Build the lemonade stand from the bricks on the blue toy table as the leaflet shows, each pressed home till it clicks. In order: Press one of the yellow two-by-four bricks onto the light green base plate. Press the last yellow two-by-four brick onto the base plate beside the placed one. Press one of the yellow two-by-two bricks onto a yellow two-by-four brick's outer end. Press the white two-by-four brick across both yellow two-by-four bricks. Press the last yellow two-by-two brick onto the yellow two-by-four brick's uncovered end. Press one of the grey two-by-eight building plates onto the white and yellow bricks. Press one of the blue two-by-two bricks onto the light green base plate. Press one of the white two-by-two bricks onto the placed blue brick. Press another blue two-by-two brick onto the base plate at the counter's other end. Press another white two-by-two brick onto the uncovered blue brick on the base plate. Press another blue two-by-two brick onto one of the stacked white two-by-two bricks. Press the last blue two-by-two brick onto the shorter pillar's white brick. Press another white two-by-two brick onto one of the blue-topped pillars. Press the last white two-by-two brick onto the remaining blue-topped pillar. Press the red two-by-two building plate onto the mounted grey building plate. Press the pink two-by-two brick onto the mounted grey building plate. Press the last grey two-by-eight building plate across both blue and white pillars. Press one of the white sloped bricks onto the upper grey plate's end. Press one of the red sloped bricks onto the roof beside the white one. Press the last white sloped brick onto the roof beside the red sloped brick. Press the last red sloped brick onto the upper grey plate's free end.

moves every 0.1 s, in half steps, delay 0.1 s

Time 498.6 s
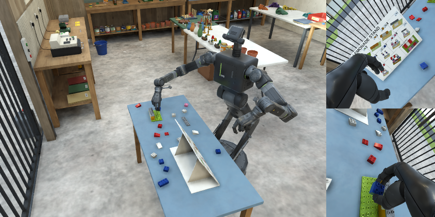C534 R486794682501600500482501402026t515525624i523565626m505566625r489543556l478541551e541742763 L616738536500600500600500505047t515485624i524422625m507423625r490460566l479461559e696729568

R511556473499442502500
R505552486498456499500
R502536497500474500500
R502518501
R500504503
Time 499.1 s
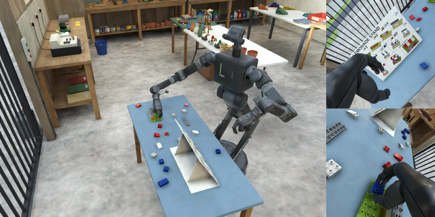C534 R488806676501600500521500402026t515525624i523565626m505566625r489543556l478541551e537747748 L616738535500600500600500505047t515485624i524422625m507423625r490460566l479461559e696729568

hold
hold
R500504500500504500500
R498508499500508500500
R500510500
R500508500
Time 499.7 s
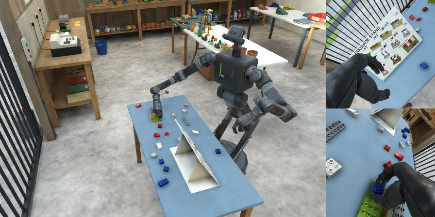C534 R488807676500600500518500402026t515525624i523565626m505566625r489543556l478541551e538747748 L616738535500600500600500505047t515485624i524422625m507423625r490460566l479461559e696729568

R500506500
R500506500
hold
hold
R500508503499500502500t503534487m500485494
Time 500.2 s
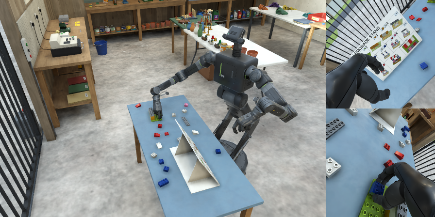C534 R488808676500600500517500402026t515525624i523565626m505565625r489543556l478541551e538748748 L616738535500600500600500505047t515485624i524422625m507423625r490460566l479461559e696729568

R500514503500502503500
R502520504
R502524504
hold
hold
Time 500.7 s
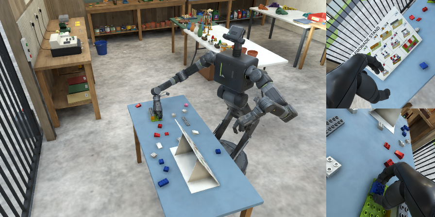C534 R488809676499600500516500401025t515525624i523564625m506565625r489543556l478541551e539748748 L617738535500600500600500505047t515485624i524422625m507423625r490460566l479461559e696729568

hold
R500510503t503526492i498486496m500488496
R500500503t501509498i499495499m500496499
R499498502500500500500t500499500i500501500m500501500
R499498502t500499500
R500490500t500499500i500502500m500502500
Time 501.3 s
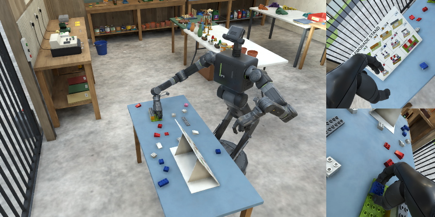C534 R488809676499600500516500401029t515522624i523566626m506567625r489543556l478541551e539748748 L616738535500600500600500505047t515485624i524422625m507423625r490460566l479461559e696729568

R502478501t500499500i500502500m500502500
R502452501500510500500t500496500i500506500m500505500r500499501l500499501
R500428497500522500500t500492500i500510500m500510500r501497503l501498503
R499406479498540499500t500494500m500508500r500498506l501498505
R497400455498554499500t500497500r500499504
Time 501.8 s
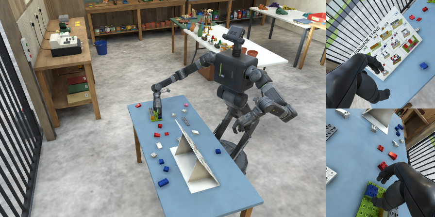C534 R488799676499600500506500400044t515516624i523575626m506575625r490540558l478540553e538746752 L616738535500600500600500505047t515485624i524422625m507423625r490460566l479461559e696729568

R497422416500562500500r500500503
R497456386500564500500t500501500r500500502l500500502
R497484366498564499500r500500502
R497494361498564499500r500500502l500500502
R501498362500564500500r500500502
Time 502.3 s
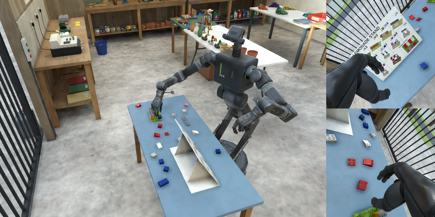C534 R487785651500600500454500411047t515516624i523577626m506578625r490540563l478539557e535747743 L616738535500600500600500505047t515485624i524422625m507423625r490460566l479461559e696729568

R511498365500564500500r500500502l501500502
R535500373500562500500
R561500383499556502500r500500501
R588500403500534503500
R608502422
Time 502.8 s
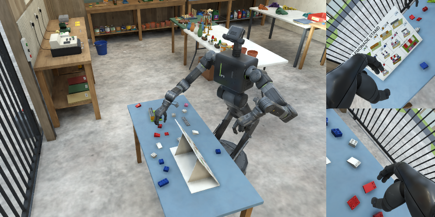C534 R494785619500600500417500445047t515516624i523577626m506578625r490540566l479539560e540752709 L616738535500600500600500505047t515485624i524422625m507423625r490460566l479461559e696729568

R621510439500502500500
R621522452
R606552461
R583580471
R551586484
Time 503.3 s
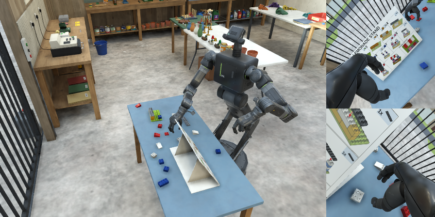C534 R522792605500600500415500447047t515516624i523577626m506578625r490540566l479539560e553758696 L616738535500600500600500505047t515485624i524422625m507423625r490460566l479461559e696729568

R519568495e518512499
R504540501
hold
R500500503
hold
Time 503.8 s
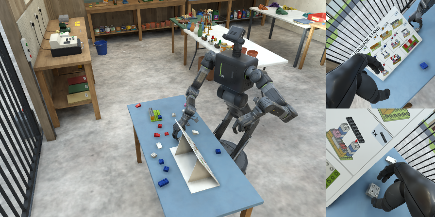C534 R527804603500600500415500447047t515516624i523577626m506578625r490540566l479539560e558762695 L616738535500600500600500505047t515485624i524422625m507423625r490460566l479461559e696729568

hold
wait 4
R498512503t500505500i500494500m500495500
R498528503
R500532503t500505500i500494500m500495500
R502522501t500504500i500494500m500495500
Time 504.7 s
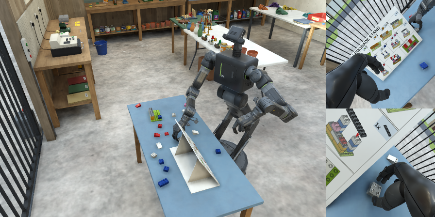C534 R527808603500600500415500447038t515520624i523572626m506573625r490540566l479539560e558762695 L616738535500600500600500505047t515485624i524422625m507423625r490460566l479461559e696729568

R500512503t500504500i500494500m500495500
Rt500504500i500494500m500495500
R499498502t500501500i500498500m500495500
R499498502t501500500m500498500
Rt501514497i499492498m500496498r500500499l500500499
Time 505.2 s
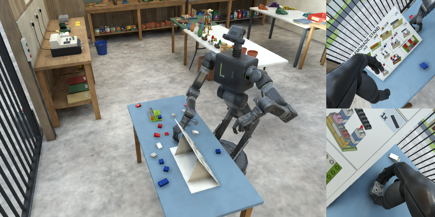C534 R527810603500600500415500447029t515522625i524566626m506567625r490540566l479539560e559762696 L616738535500600500600500505047t515485624i524422625m507423625r490460566l479461559e696729568

Rt503527492i498486496m500491496r500500497l500500497
Rt504536487i498482494m499486494
Rt504534487i498482493r500500497l501500497
Ri497480493m499484493r500500497
Rl501501498
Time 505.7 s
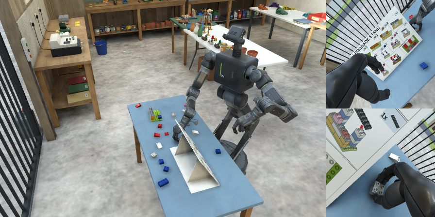C534 R527811603500600500415500447026t515525624i524565626m506566625r490540562l479539556e559762695 L616738535500600500600500505047t515485624i524422625m507423625r490460566l479461559e696729568

Rr500500497l500501498
R500480503500496500500
R500446503500488500500i498480493m500485494r500501497l500500498
R492414514500476500500
R479400537500462500500r500501498l500501498e440480547
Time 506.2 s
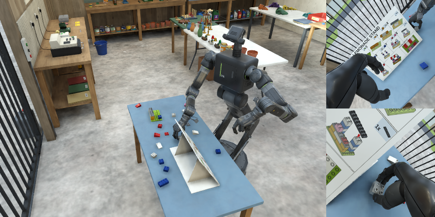C534 R527804603500600500418500442025t515525624i523566626m506566625r490540558l479540553e558762696 L616738535500600500600500505047t515485624i524422625m507423625r490460566l479461559e696729568

R462416572500452500500
R446450602501448498500
R437482623501448498500r499501499l500501499
R432500630501448498500
R434506628500448497500
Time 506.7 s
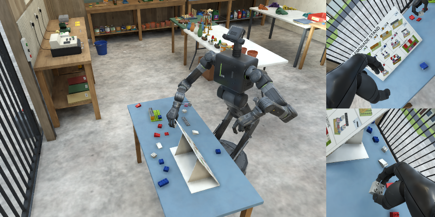C534 R515790625499600500448500414025t515525624i524565626m506566625r490542556l478542551e543757718 L616738535500600500600500505047t515485624i524422625m507423625r490460566l479461559e696729568

R432508630500448497500r500502500
R432508630498448499500
R430510630500448500500
R432514627500450500500
R433518625501450498500
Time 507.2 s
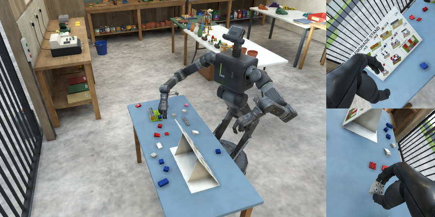C534 R498793657499600500491500400025t515525624i524565626m506566625r490543556l478542551e536746747 L616738535500600500600500505047t515485624i524422625m507423625r490460566l479461559e696729568

R444528608500456497500
R458536577498466499500
R478534541500480500500
R492518517
hold
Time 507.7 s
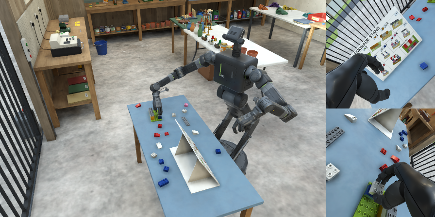C534 R487800677500600500520500402025t515525624i524565626m506566625r490543556l478542551e535742752 L616738535500600500600500505047t515485624i524422625m507423625r490460566l479461559e696729568

hold
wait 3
R500498500
R500500497
hold
R500500500
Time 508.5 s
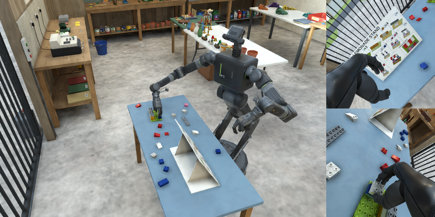C534 R487800676500600500520500402025t515525624i524565626m506566625r490543556l478542551e534742752 L616738535500600500600500505047t515485624i524422625m507423625r490460566l479461559e696729568

R500498503
hold
hold
R500506500498502499500
R499512502497506498500
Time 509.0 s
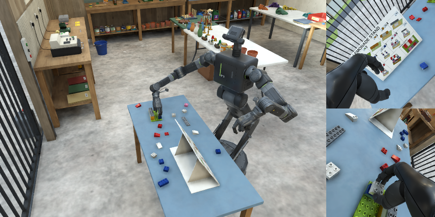C534 R487800676500600500520500402025t515525624i524565626m506566625r490543556l478542551e534742752 L616738535500600500600500505047t515485624i524422625m507423625r490460566l479461559e696729568

R499512502
R499508502
R500506500
R500506500
hold
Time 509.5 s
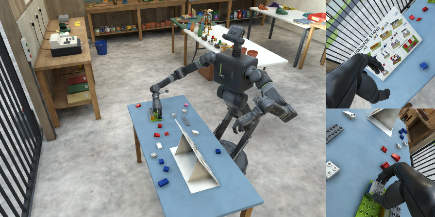C534 R487803676501600499517499402025t515525624i524565626m506566625r490543556l478542551e535743751 L616738535500600500600500505047t515485624i524422625m507423625r490460566l479461559e696729568

R502502501
hold
hold
R500508503
R500514503
R502520504
